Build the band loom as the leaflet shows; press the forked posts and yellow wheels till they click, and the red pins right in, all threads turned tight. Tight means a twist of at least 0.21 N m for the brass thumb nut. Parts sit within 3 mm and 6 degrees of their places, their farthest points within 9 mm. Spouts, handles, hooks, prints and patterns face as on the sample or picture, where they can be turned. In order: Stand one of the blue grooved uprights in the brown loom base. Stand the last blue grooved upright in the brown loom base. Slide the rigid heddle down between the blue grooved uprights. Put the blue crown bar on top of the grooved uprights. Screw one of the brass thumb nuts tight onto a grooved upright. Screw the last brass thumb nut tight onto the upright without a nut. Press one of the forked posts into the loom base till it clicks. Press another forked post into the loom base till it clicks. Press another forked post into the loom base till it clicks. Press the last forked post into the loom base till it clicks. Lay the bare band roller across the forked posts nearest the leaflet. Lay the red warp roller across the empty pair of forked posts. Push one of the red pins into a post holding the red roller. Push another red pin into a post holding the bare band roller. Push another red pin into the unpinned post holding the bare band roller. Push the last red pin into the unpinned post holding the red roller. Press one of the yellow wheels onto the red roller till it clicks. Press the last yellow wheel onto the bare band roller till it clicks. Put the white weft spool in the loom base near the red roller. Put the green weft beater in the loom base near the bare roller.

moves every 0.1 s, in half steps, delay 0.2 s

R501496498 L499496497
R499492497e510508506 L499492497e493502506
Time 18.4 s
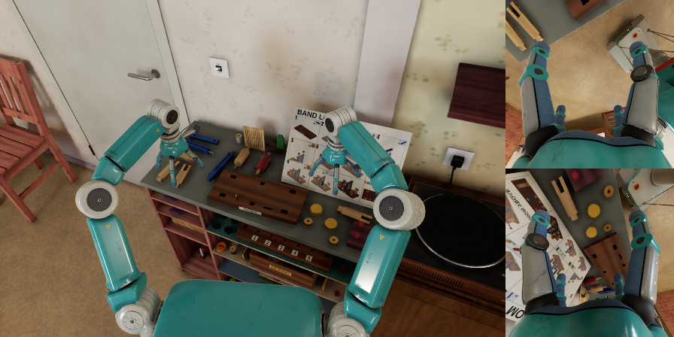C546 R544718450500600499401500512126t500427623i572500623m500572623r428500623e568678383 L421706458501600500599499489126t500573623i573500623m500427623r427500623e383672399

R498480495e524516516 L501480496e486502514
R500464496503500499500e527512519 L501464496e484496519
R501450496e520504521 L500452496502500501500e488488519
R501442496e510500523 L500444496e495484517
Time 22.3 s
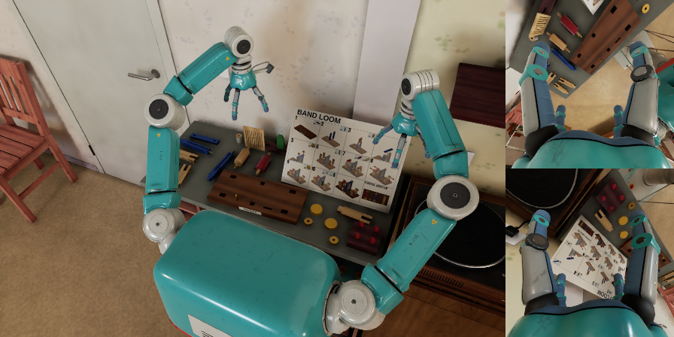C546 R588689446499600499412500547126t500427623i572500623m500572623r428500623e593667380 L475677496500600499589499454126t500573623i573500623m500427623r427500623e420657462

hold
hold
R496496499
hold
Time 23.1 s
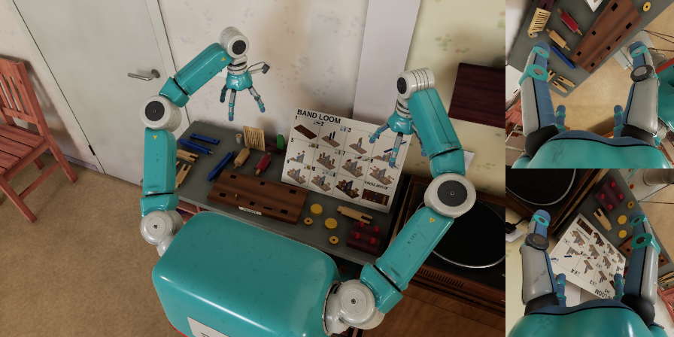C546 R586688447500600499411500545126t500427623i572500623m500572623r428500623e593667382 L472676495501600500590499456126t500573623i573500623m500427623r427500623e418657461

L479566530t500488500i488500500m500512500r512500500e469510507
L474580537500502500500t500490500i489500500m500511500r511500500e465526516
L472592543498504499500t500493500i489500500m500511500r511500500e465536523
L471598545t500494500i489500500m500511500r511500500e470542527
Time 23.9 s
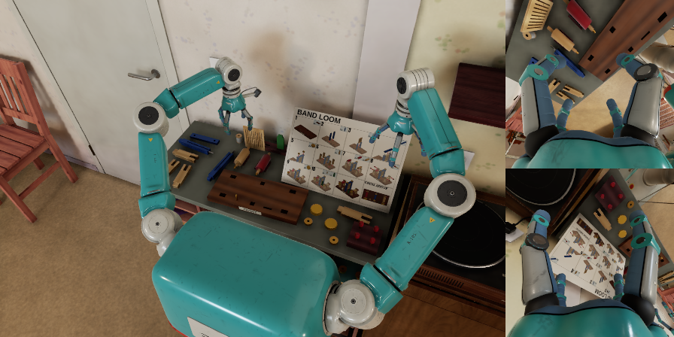C546 R586688447500600499411500545126t500427623i572500623m500572623r428500623e593667382 L463710510500600499588499452090t500554624i549500623m500451623r451500623e407667467

L473600547500504500500t500499500i493500499m500507499r507500499
L473600547t500486498i472500493m500528493r528500493
L473600545499504502500t500497500i500500499m500500499r500500499
L471600545i507500501m500493501r493500501
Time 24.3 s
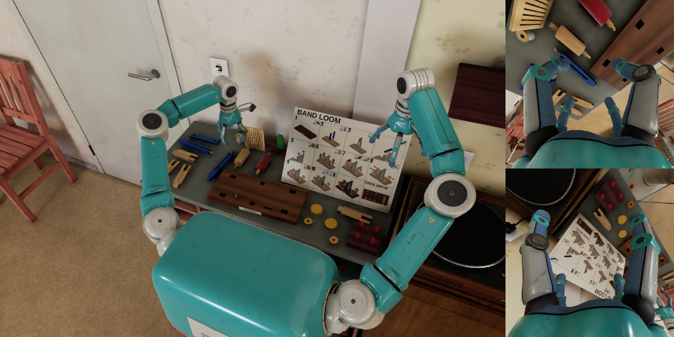C546 R586688447500600499411500545126t500427623i572500623m500572623r428500623e593667382 L457733521500600498586499450077t500548624i543500623m500457623r457500623e404678472

L472594543500502500500t500504500
L476586540500504500500i507500501m500493501r493500501
L480570533
L486552525
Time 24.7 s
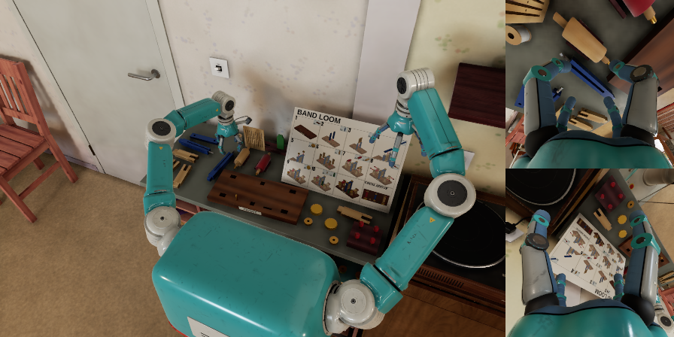C546 R586688447500600499411500545126t500427623i572500623m500572623r428500623e593667382 L450755531499600497585500448075t500544623i543500623m500457623r457500623e406690476

L491524512
L497504503
hold
hold
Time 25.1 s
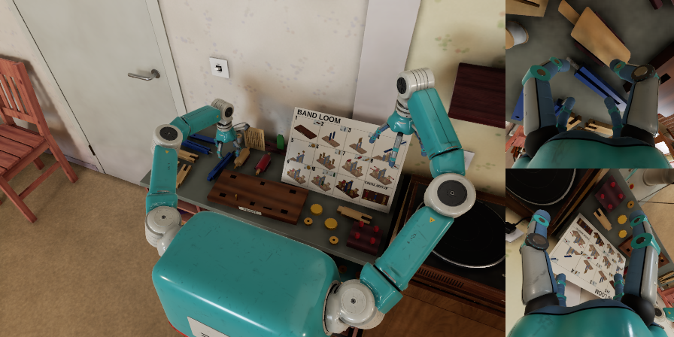C546 R586688447500600499411500545126t500427623i572500623m500572623r428500623e593667382 L448765535499600497585500447076t500545623i544500623m500456623r456500623e409698478

hold
L499496497
Lt500481500i515500500m500516500r484500500
Lt500477500m500515501
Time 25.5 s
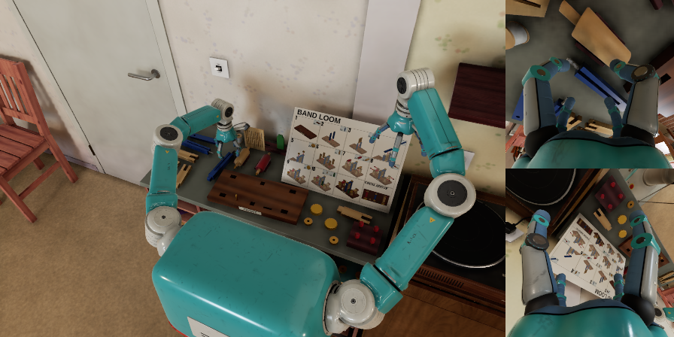C546 R586688447500600499411500545126t500427623i572500623m500572623r428500623e593667382 L448765535499600498585500447076t500545623i544500623m500456623r456500623e409698478

Lt500480500i514500500m500515501r477500496
Li509500500m500514500r477500494
Li505500500m500510499r477500492
Lr482500493
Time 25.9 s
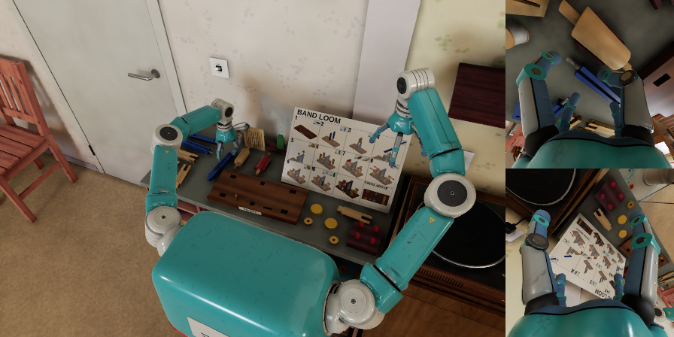C546 R586688447500600499411500545126t500427623i572500623m500572623r428500623e593667382 L448765535499600498585500447040t500523623i559500624m500470624r437500622e409698478

Lr486500493
Lr489500495
Lr491500496
Lr493500496
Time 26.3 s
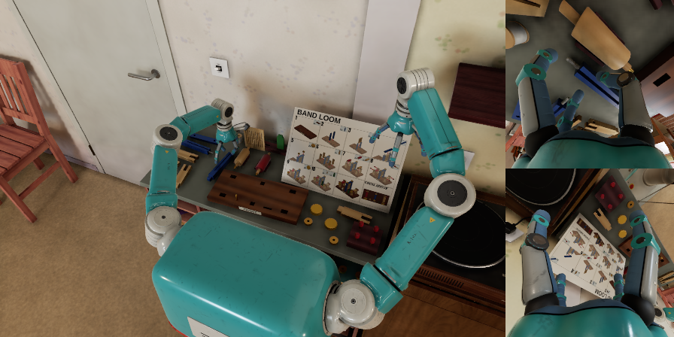C546 R586688447500600499411500545126t500427623i572500623m500572623r428500623e593667382 L448765535499600498585500447030t500522623i562500624m500478623r415500614e409698478

Lr492500495
Lr494500495
hold
hold
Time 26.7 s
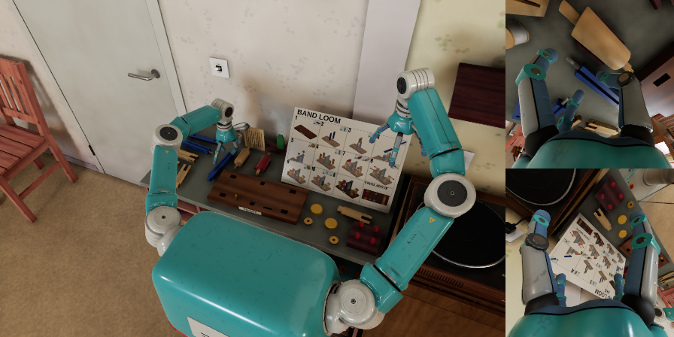C546 R586688447500600499411500545126t500427623i572500623m500572623r428500623e593667382 L448765535499600498585500447030t500522623i562500624m500478623r404500608e409698478

Lr498500498
L499494497r496500496
hold
Lr497500497
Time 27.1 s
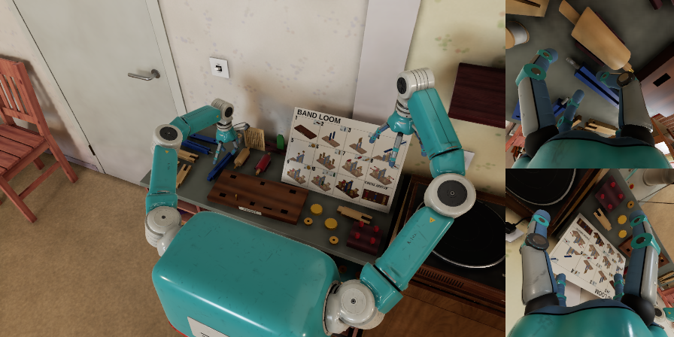C546 R586688447500600499411500545126t500427623i572500623m500572623r428500623e593667382 L448765535499600498585500447030t500522623i562500624m500478623r404500609e409698478

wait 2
L496504499r499500499
L494512500
L493524501
L495532502
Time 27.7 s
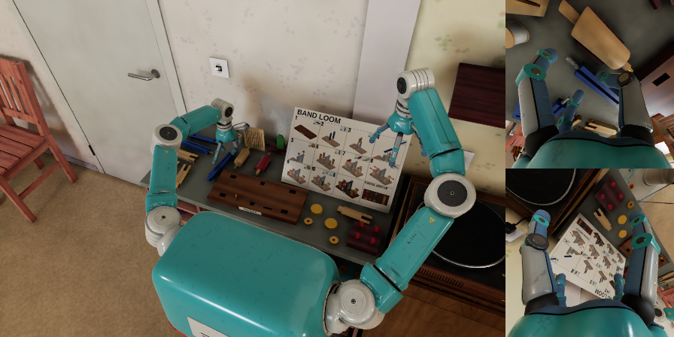C546 R586688447500600499411500545126t500427623i572500623m500572623r428500623e593667382 L448765535499600498585500447030t500522623i562500624m500478623r402500607e409698478

L498532499
L499524497
L499512497
hold
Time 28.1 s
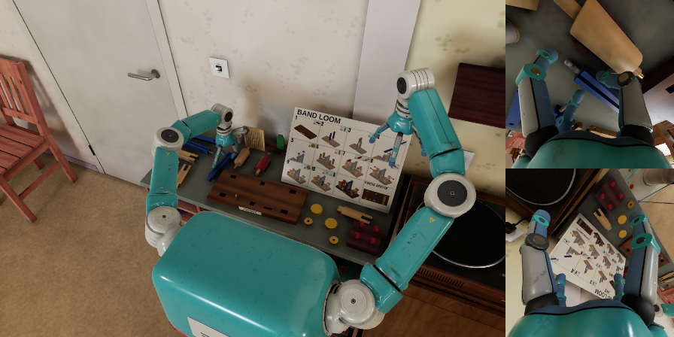C546 R586688447500600499411500545126t500427623i572500623m500572623r428500623e593667382 L446771536498600498585500447030t500522623i562500624m500478623r402500607e409701478

hold
Lt500498501m500502501
Lt500497500m500503499
Lm500504499
Lt500497500m500504499
Lt500497500m500504499
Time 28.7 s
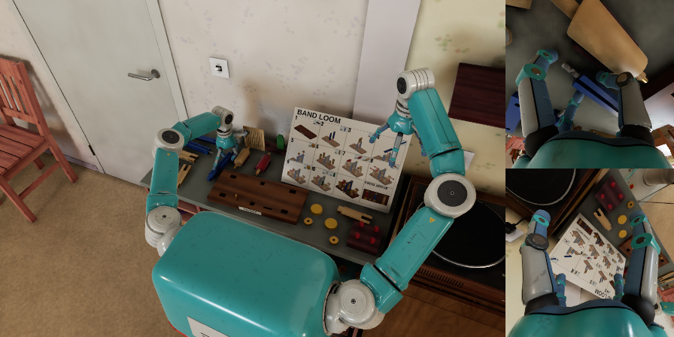C546 R586688447500600499411500545126t500427623i572500623m500572623r428500623e593667382 L446773536499600498585500447028t500520624i562500624m500479624r402500607e409702478

Lm500504499
Lt500497500
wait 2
Lt500497500
hold
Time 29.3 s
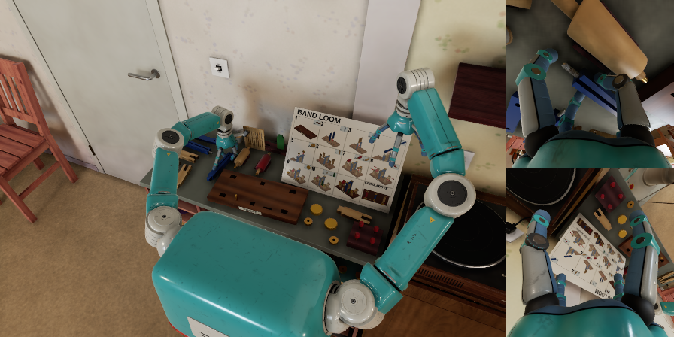C546 R586688447500600499411500545126t500427623i572500623m500572623r428500623e593667382 L446773536499600498585500447021t500517624i562500624m500482623r402500607e409702478

Lt500496499
L499496497
L497480497
L496460494
L493442486
L487432480
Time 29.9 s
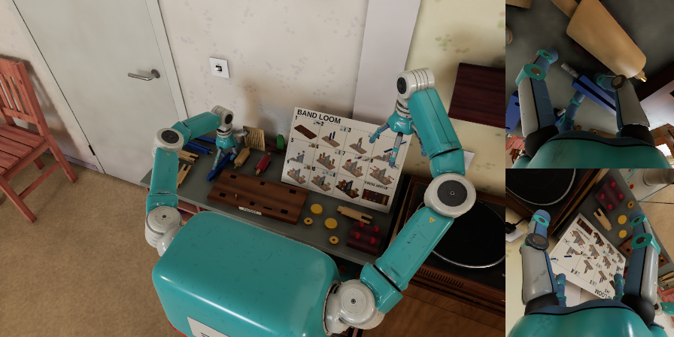C546 R586689447500600499411500545126t500427623i572500623m500572623r428500623e593667382 L446772535498600497585500447021t500516625i562500624m500482623r402500607e408701478

L484430474e465454486
L482434469e462454483
L476438463e456458480
L473442459
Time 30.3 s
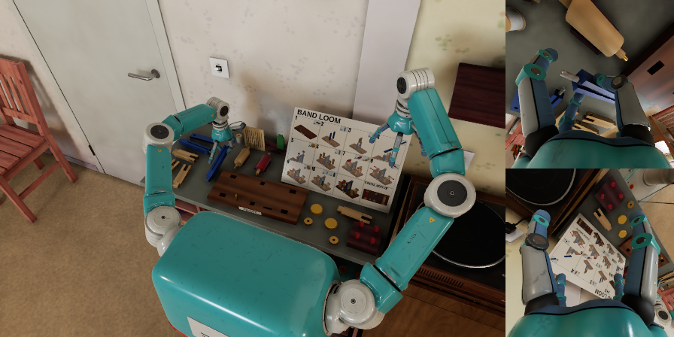C546 R586688447500600499411500545126t500427623i572500623m500572623r428500623e593667382 L444759532499600498585500447021t500516625i562500624m500482623r402500607e402693476

L470450456500500500500
L471458454
L473468455
L475478460
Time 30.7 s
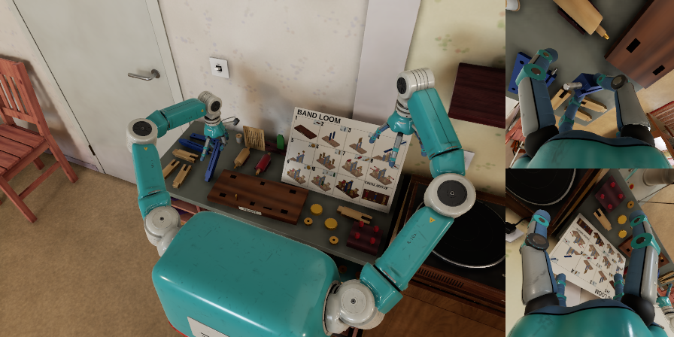C546 R586688447500600499411500545126t500427623i572500623m500572623r428500623e593667382 L439747523499600498585500447021t500516625i562500624m500482623r402500607e392685471

L475484464
L477488465
L479490466
L479492466
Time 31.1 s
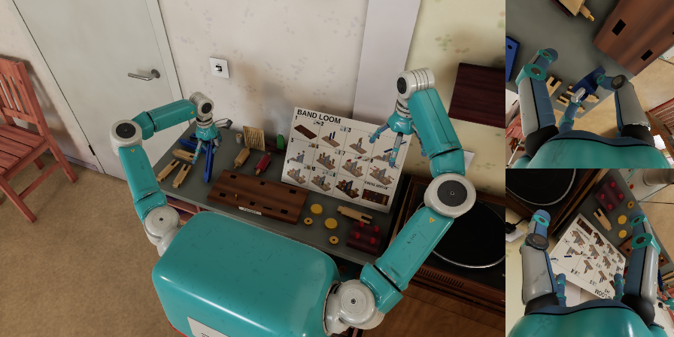C546 R586688447500600499411500545126t500427623i572500623m500572623r428500623e593667382 L433742515499600498585500447021t500516625i562500624m500482623r402500607e382682466

L478494468
L478496468
L481496471
L487496478
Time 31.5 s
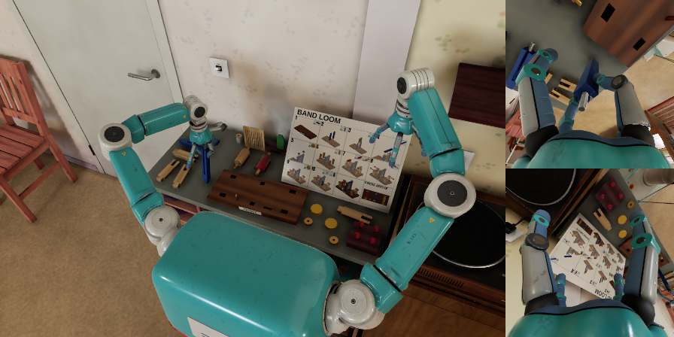C546 R586688447500600499411500545126t500427623i572500623m500572623r428500623e593667382 L429741507499600498585500447021t500516625i562500624m500482623r402500607e375681461

L492498488
hold
hold
hold
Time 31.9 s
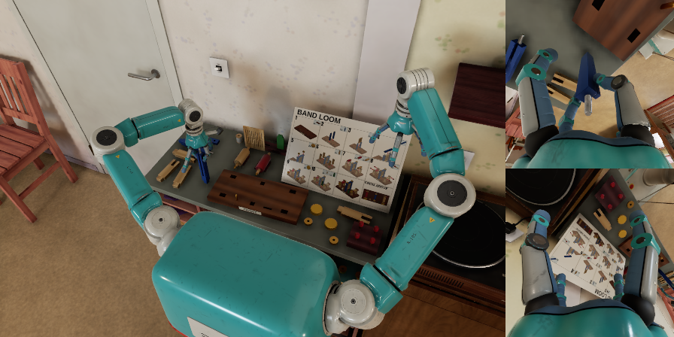C546 R586688447500600499411500545126t500427623i572500623m500572623r428500623e593667382 L426740503499600498585500447021t500516625i562500624m500482623r402500607e371681458

Li493500499m500499500r533500516
Li489500499r537500516
Li489500500
Lt500497499i488500500r518500503
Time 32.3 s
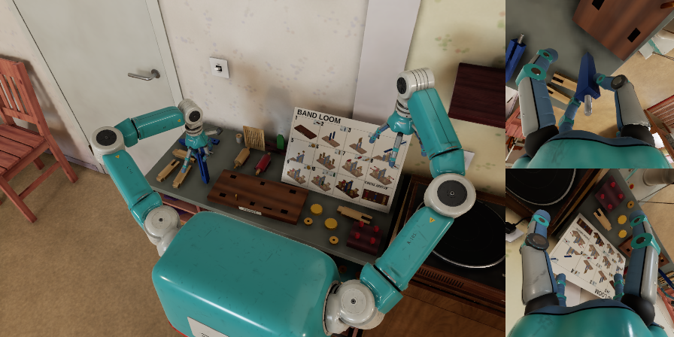C546 R586688447500600499411500545126t500427623i572500623m500572623r428500623e593667382 L426740503499600498585500447021t500516625i561500624m500481623r407500611e371681458

Li487500500r513500500
Li488500500r512500500
Li488500500r511500500
L501496498i488500500r512500500
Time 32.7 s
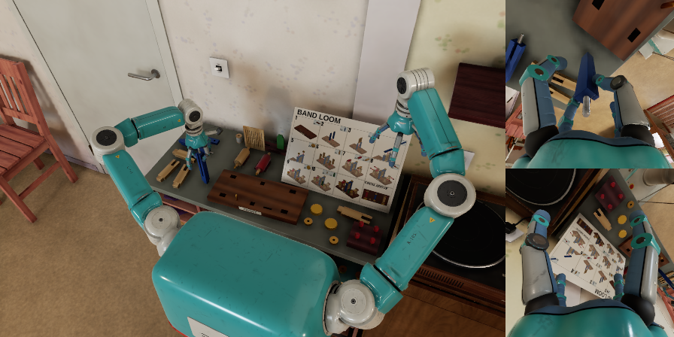C546 R586688447500600499411500545126t500427623i572500623m500572623r428500623e593667382 L426740503499600498585500447022t500514624i547500623m500479624r442500623e371681458

Li488500500r512500500
Li488500500r512500500
Li488500500r512500500
Li488500500r512500500
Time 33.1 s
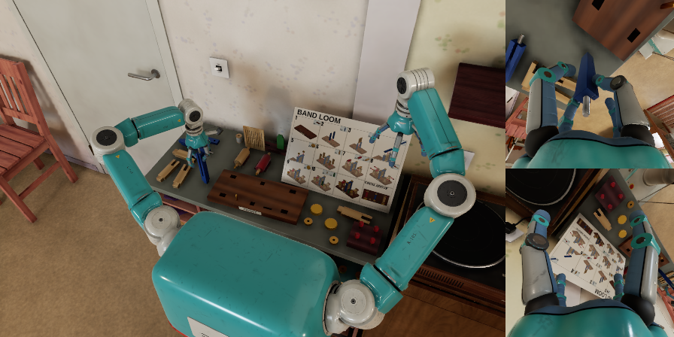C546 R586688447500600499411500545126t500427623i572500623m500572623r428500623e593667382 L426740503499600498585500447022t500514624i533500623m500479624r456500623e371681459

Li487500500r512500500
Li489500500r512500500
Li499500500r512500500
Li501500499r513500500
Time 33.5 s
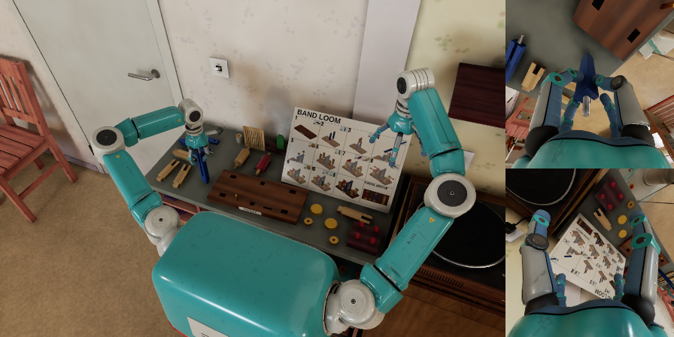C546 R586688447500600499411500545126t500427623i572500623m500572623r428500623e593667382 L426740503499600498585500447022t500514624i520500624m500479624r469500623e371681459

Lr513500500
Lt500484491i476500488m500522489r518500490
Lt500473481i463500473m500536475r529500476
Lt500472479i462500470m500538471r530500473
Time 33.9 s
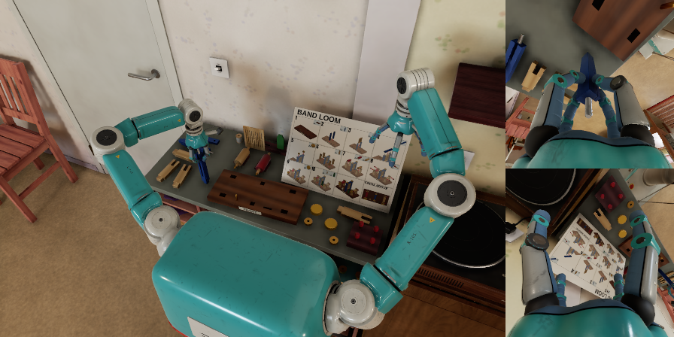C546 R586688447500600499411500545126t500427623i572500623m500572623r428500623e593667382 L426740503499600498585500447022t500514624i518500623m500479624r483500624e371681459

Lr529500477
hold
hold
L499484497
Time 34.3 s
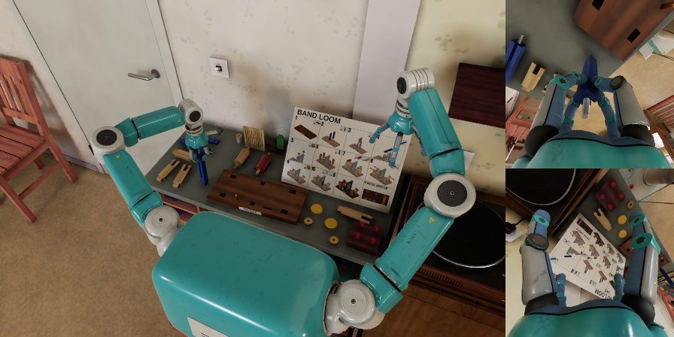C546 R586688447500600499411500545126t500427623i572500623m500572623r428500623e593667382 L426740503499600498585500447017t500511623i514500622m500481623r486500621e371681459

L501470498503496499500
L509460499503486499500r528500479
L518456498500472500500e516482504
L533460498499450502500e528480511
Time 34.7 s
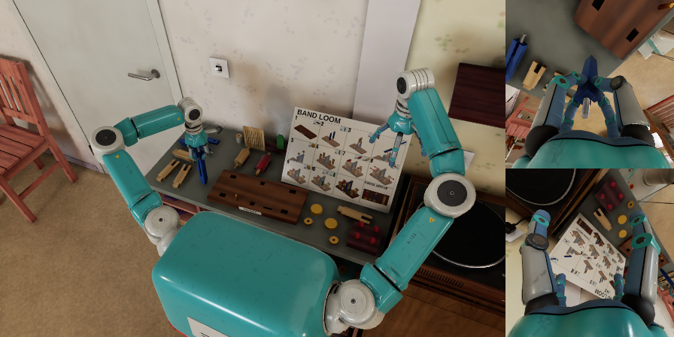C546 R586688447500600499411500545126t500427623i572500623m500572623r428500623e593667382 L426738503499600499586500448017t500511623i514500622m500481623r485500621e371680458

L546466499499430502500t500472479i462500467m500539469r529500477e538480517
L558474495499412502500t500470475i459500461m500542463r533500472e545478518
L564478491501400503500t500467471i457500455m500544457r536500467
L566482485500396504500t500466469i456500452m500545454r537500465
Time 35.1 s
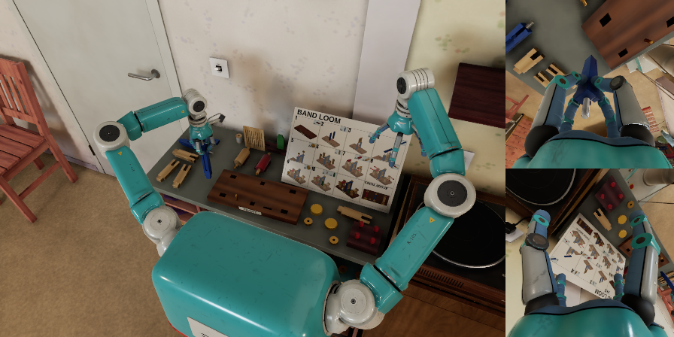C546 R586688447500600499411500545126t500427623i572500623m500572623r428500623e593667382 L433730503499600498598500481017t500511623i514500622m500481623r485500621e377676460

L564486480500396504500
L562490473501396503500
L560492468501396503500
L555494459500396504500e540474501
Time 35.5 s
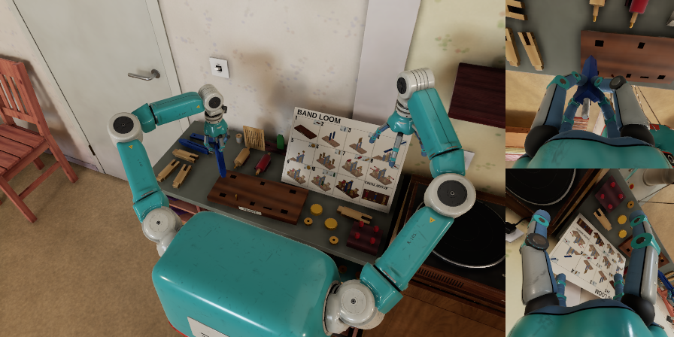C546 R586688447500600499411500545126t500427623i572500623m500572623r428500623e593667382 L446727501498600497589503546017t500511622i514500622m500481622r486500621e387672464

L551498454500396504500e538470496
L545502447502396505500e531472493
L540506443500396504500e526476493
L533508440500394504500e523474490
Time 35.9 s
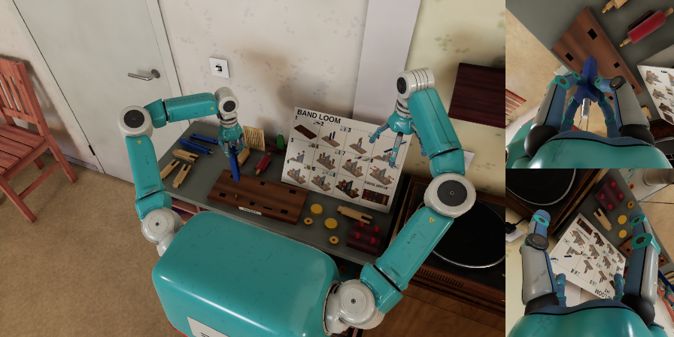C546 R586688447500600499411500545126t500427623i572500623m500572623r428500623e593667382 L460726493498600496522504597017t500511622i514500622m500481622r486500621e396667465

L527510438500396504500i456500451r537499466
L522510440502400505500
L517510442502406505500
L513510451500424504500
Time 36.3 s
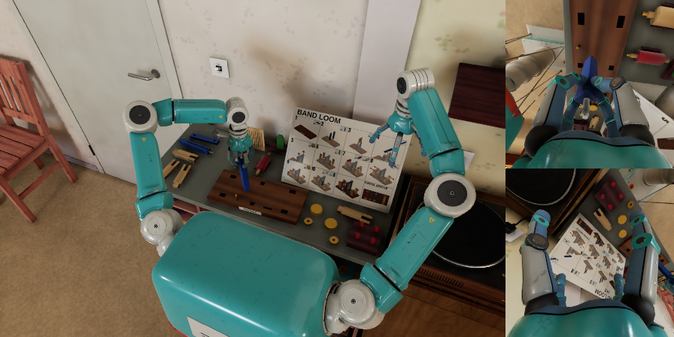C546 R586688447500600499411500545126t500427623i572500623m500572623r428500623e593667382 L468728480498600495447503585017t500511622i514500622m500481622r486500621e402661462

L508508464499444502500m499545454r536499467
L504502480499468502500t500468472i457499455m499544458r535499471
L499498491500488500500t500472478i461499464m499540466r529499479
Lt500474481i463499469m499538471r526499483
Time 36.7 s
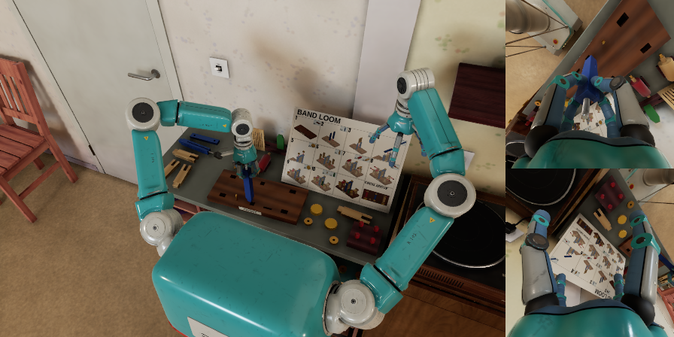C546 R586688447500600499411500545126t500427623i572500623m500572623r428500623e593667382 L472731470498600494409501543017t500511622i514500622m500481622r485500621e405657460

Li463499468m499538470r526499482
Li463499468m499538470r526499482
L503500499500498500500i463499468m499538470r526499482
L503506499500494500500i463499468m499538470r526499482
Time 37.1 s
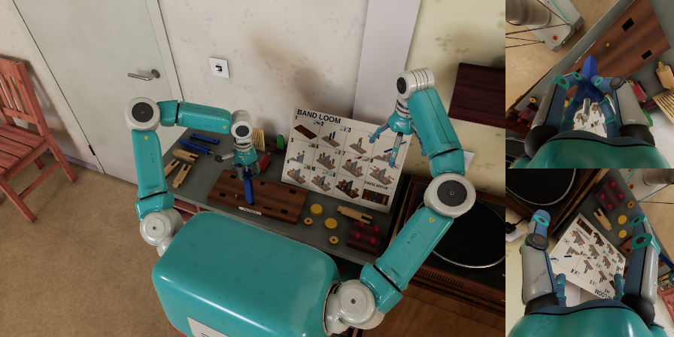C546 R586688447500600499411500545126t500427623i572500623m500572623r428500623e593667382 L472731469498600494407501538017t500511623i514500622m500481623r485500621e405656460

L503510499501494498500i463499468m498538470r526499482
L503510499501494498500i463499468m498538470r526499483
L501508498i463499468m498538470r526499483
L501506498i463499468m498538470r526499483
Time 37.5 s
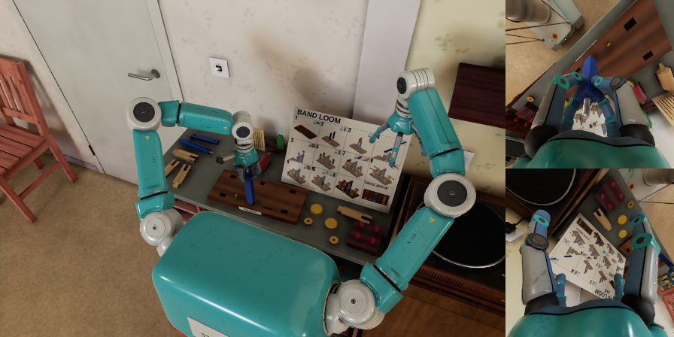C546 R586688447500600499411500545126t500427623i572500623m500572623r428500623e593667382 L473733469499600494406501535017t500511623i514500622m500481622r485500621e406657460

L501508498i463499468m498538470r526499483
L498514499t499471477i460499462m498541465r530499478
L496522499t499468473i458499456m499543459r534499473
L496532499t499466469i457499450m499545453r537499468
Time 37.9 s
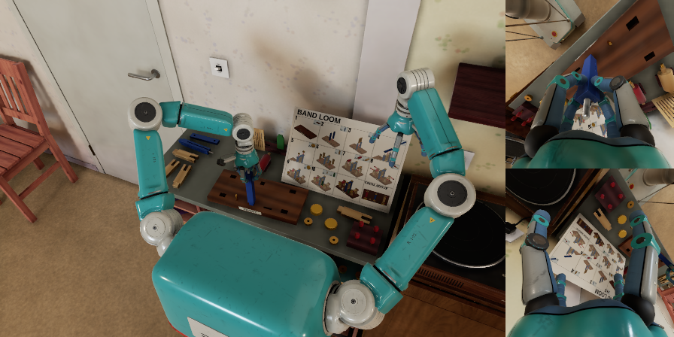C546 R586688447500600499411500545126t500427623i572500623m500572623r428500623e593667382 L473734469500600494406502533017t500511623i514500622m500481622r485500621e406657461

L494540498i457500453m500545456r538500461
L494548498i457500454e514508508
L494550498i458500456e516510509
L493544495
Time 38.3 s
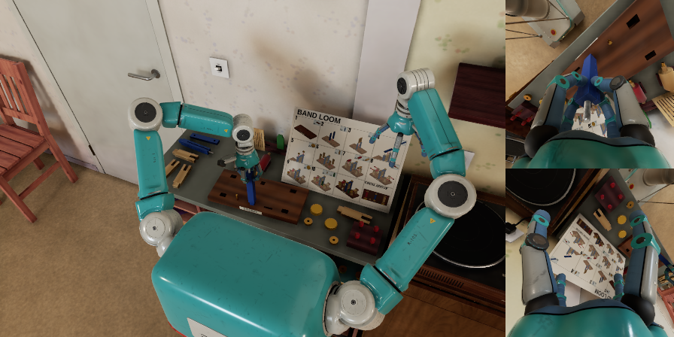C546 R586688446500600500411500545126t500427623i572500623m500572623r428500623e593667382 L474735469501600495406502533017t500511622i512500621m500481622r484500621e406658461

hold
L493534497
L492522499
L490512498
